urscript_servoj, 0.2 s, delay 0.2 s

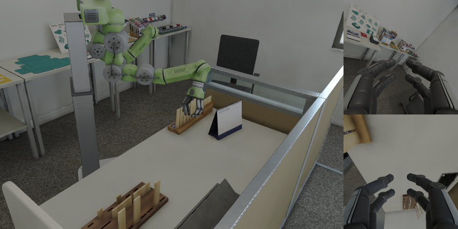R joints 22 -8 83 31 40 -152 92, 428 -435 199, -30 -27 -91, 54 -84 8, 26, tips 18 -21 146, 18 21 147, -18 21 146, -18 -21 146. L joints 7 -27 70 89 73 104 -41, 422 482 451, 11 98 -15, 81 0 58, 20, tips 19 18 147, 18 -18 147, -18 -18 147, -18 18 147. Torso joints 721. Base. Camera -148 -1664 939, 31 82 -48, 94 -33 4
servoj([0.3804, -0.1321, 1.4440, 0.5339, 0.7020, -2.6600, 1.6040]) # right
rq_move(202) # right
set_thumb([0.018, -0.021, 0.146]) # right
set_index([0.018, 0.021, 0.147]) # right
set_middle([-0.018, 0.021, 0.146]) # right
set_ring([-0.018, -0.021, 0.146]) # right
servoj([0.1205, -0.4671, 1.2251, 1.5565, 1.2656, 1.8201, -0.7137]) # left
rq_move(215) # left
set_thumb([0.019, 0.018, 0.147]) # left
set_index([0.018, -0.018, 0.147]) # left
set_middle([-0.018, -0.018, 0.147]) # left
set_ring([-0.018, 0.018, 0.147]) # left
set_torso([0.721])
set_base([0.000, 0.000, 0.0000])

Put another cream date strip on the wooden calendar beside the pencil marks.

servoj([0.6085, -0.1835, 1.3803, 0.7064, 0.5386, -2.5167, 1.2507]) # right
rq_move(201) # right
set_thumb([0.018, -0.022, 0.147]) # right
set_middle([-0.018, 0.020, 0.146]) # right
servoj([0.1200, -0.4641, 1.2291, 1.5549, 1.2643, 1.8226, -0.7202]) # left
set_index([0.018, -0.018, 0.146]) # left
set_ring([-0.018, 0.019, 0.147]) # left
set_torso([0.719])
set_base([0.000, 0.000, 0.0001])
